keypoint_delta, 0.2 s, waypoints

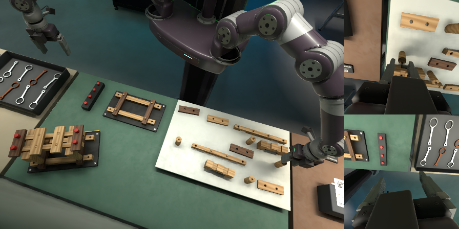R -488 594 628, 0 100 0, -100 0 4, 94. L 536 732 183, -1 100 0, -96 -1 30, 36. Base. Camera 819, 5 88 47, 100 -5 0

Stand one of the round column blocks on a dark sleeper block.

R500500500500500500500500500 L496512499502500503502500503 B500500500
